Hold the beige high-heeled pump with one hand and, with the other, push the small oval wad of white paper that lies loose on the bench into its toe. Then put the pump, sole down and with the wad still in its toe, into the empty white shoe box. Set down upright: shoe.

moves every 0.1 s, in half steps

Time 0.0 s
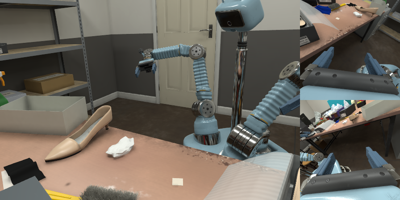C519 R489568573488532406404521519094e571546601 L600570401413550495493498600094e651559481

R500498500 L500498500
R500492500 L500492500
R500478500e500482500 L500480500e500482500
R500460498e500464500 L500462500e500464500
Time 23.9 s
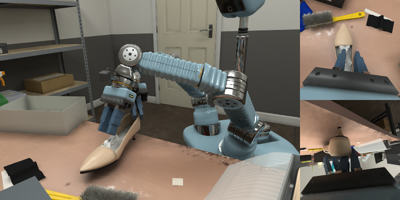C519 R486572419517552416598501520011e524549533 L464572395466582454425506565027e559551418

L502480498485532487500
L502482500485530487500
L504482500485530487540
L504484500483532487540
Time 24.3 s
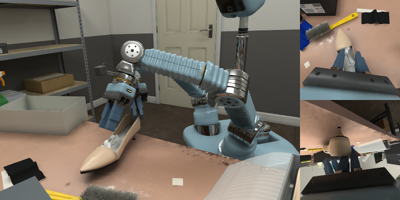C519 R486572419517552416598501520010e523549533 L465569395464581453442520579039e560550418

L502486500483532487540
L502488502485530487540
L502488500485530489533
L502490500485530489500
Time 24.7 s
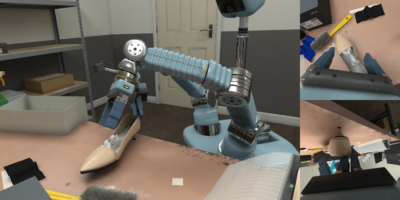C519 R486572419517552416598501520010e523549533 L465567394460579452464534587094e562549417

L502490500485530487500
L502490502485530487500
L504492502485532487500
L504494500485532487500
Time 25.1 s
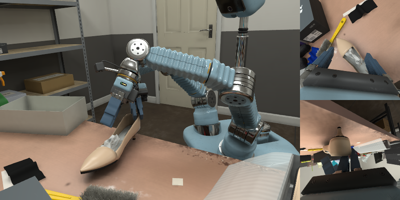C519 R486572419517552416598501520010e523549533 L465566394458578453488546588094e565548417

L502494500485530487500
L502496502485530489500
L502498502485530489500e507506489
L504500502485530487500
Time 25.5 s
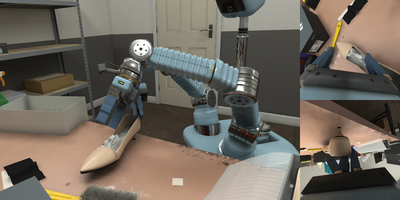C519 R486572419517552416598501520010e523549533 L465566394454577455512556582094e567548415

L502500502487528489500
L502498502491520491500
L502498500495514494500
L502498502
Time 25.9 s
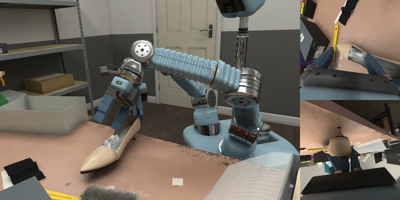C519 R486572419517552416598501520010e523549533 L465567394453577456526559576094e568549414

L502496502498502500500
hold
hold
R500496500500502500500 L500496502500502500500
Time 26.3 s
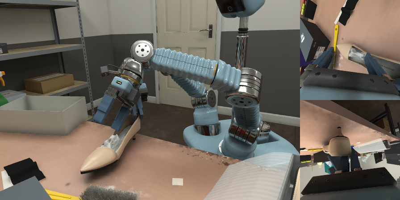C519 R486572419517552416598501520010e523549533 L465567394453576456527560576094e568549414

R500494498502506500500 L498494504500504500500
R500492496504510500500 L496492506500508500500
R501494494504516500500 L493488507500510502500
R499494494504520498500 L491488507502514502500
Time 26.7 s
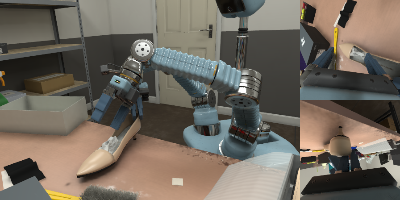C519 R486571418509556417599500511010e526548532 L464566395450576459531560574094e568549414

R497494494506524499500 L489490507502516502500
R497496492506524499500 L487494507502518502500
R497496492506524501500 L489496507502516502500
R495496494508522499500 L489498507502516502500
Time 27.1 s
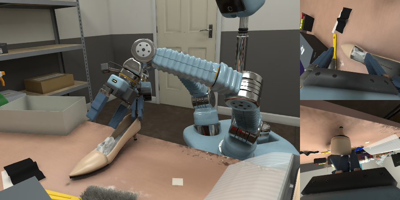C519 R485571416498560420600498496009e532545529 L462565396445576466538559571094e568551412

R494496496506520499500 L491502507500514502500
R496498498504514500500 L494502505500510502500
R498498500502510500521
R498498500 L498498502
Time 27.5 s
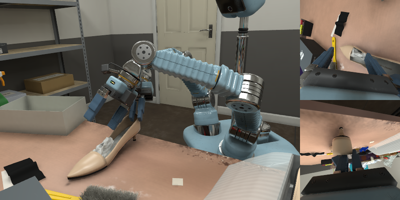C519 R484571415489563423599497484023e535545526 L460566397442576471543559568094e568552411

L500498502500502500500
hold
hold
R502492502500498502500
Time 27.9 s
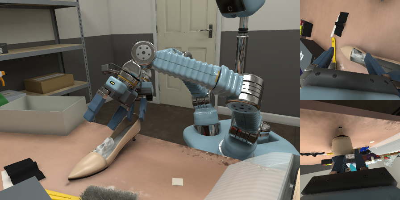C519 R484571415489563423599498484029e535545526 L460566397442576471543559568094e568552411

R504490502498494502500
R504490504494484499500
R505490506492474501500
R505490508490470501500
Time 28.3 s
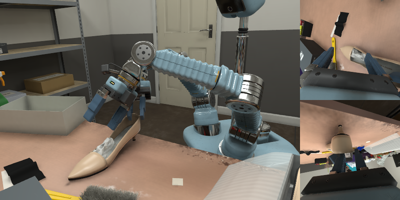C519 R485570416499560420600498497029e532546527 L460566397442576471543559568094e568552411

R507490507488468501500
R505494508486466501500
R505494508486466501500 L502496502
R505494508490472501500
